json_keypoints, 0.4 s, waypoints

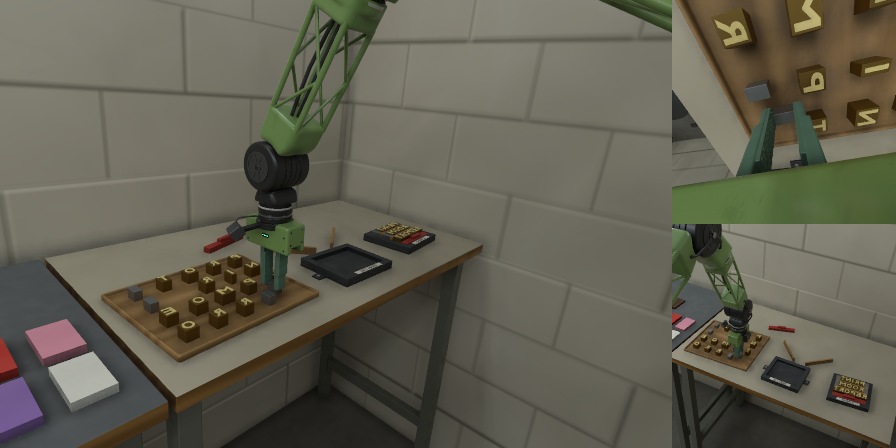R 938 46 20, 0 0 -100, 100 8 0, 24. Base. Camera 370 531 395, 62 -72 -30, -74 -67 8
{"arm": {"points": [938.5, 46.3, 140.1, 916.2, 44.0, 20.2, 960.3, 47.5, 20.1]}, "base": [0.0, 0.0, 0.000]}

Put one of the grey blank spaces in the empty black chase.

{"arm": {"points": [943.4, 15.7, 179.7, 926.6, 14.0, 59.8, 960.0, 16.2, 59.7]}, "base": [0.1, 0.1, 0.000]}
